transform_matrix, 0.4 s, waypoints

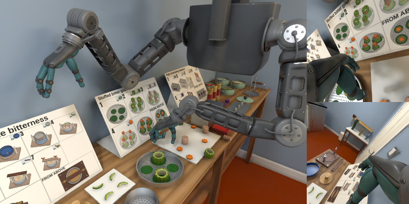R 621 -265 1224, 0 0 -100, 100 0 0, 96, tips 15 -12 123, 21 106 124, 4 106 125, -13 107 122. L 278 -124 908, 1 1 -100, -46 89 1, 66, tips 15 -6 124, 24 -87 125, 7 -87 125, -10 -41 65. Camera 888 315 1427, -71 -58 -40, -63 77 0
right matrix: 0.000 1.000 0.000 0.621 1.000 0.000 0.000 -0.265 0.000 0.000 -1.000 1.224; gripper: 0.096; thumb: 0.015 -0.012 0.123; index: 0.021 0.106 0.124; middle: 0.004 0.106 0.125; ring: -0.013 0.107 0.122
left matrix: -0.887 -0.462 0.007 0.278 -0.462 0.887 0.014 -0.124 -0.012 0.009 -1.000 0.908; gripper: 0.066; thumb: 0.015 -0.006 0.124; index: 0.024 -0.087 0.125; middle: 0.007 -0.087 0.125; ring: -0.010 -0.041 0.065

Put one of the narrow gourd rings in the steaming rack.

left matrix: -0.999 -0.037 0.002 0.181 -0.037 0.999 0.008 -0.151 -0.002 0.008 -1.000 0.908; gripper: 0.067; thumb: 0.015 -0.005 0.124; middle: 0.007 -0.088 0.125; ring: -0.010 -0.041 0.066
